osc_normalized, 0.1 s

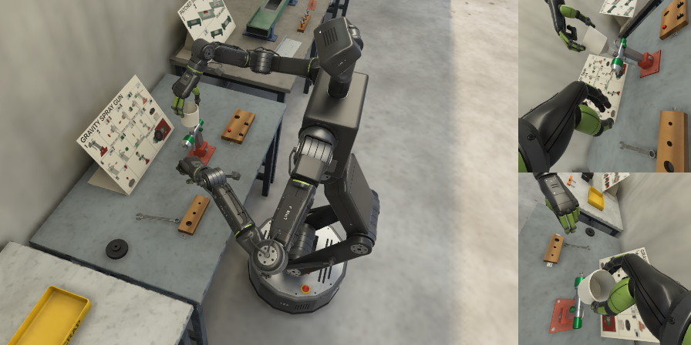R 538 14 1076, -1 -1 -100, 42 91 -1, 63, tips 15 8 124, 23 87 126, 6 86 125, -10 43 56, -22 42 51. L 453 241 971, 46 -1 -89, -56 77 -30, 18, tips 15 -30 124, 24 -64 125, 6 -63 125, -10 -40 66, -21 -39 60. Base. Camera 19 1005 2042, 14 -62 -77, -96 -29 6

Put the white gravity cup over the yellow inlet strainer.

[-0.004, 0.004, -0.001, -0.003, -0.009, -0.276, 0.00, 0.000, 0.000, 0.000, 0.000, 0.000, 0.000, 0.000, 0.000, 0.000, 0.000, 0.000, 0.000, 0.000, 0.000, 0.000, 0.000, 0.000, 0.000, 0.000, 0.000, 0.000, 0.62, 0.000, 0.000, 0.000, 0.000, 0.000, 0.000, 0.000, 0.000, 0.000, 0.000, 0.000, 0.000, 0.000, 0.000, 0.000, 0.000, 0.000, 0.000]
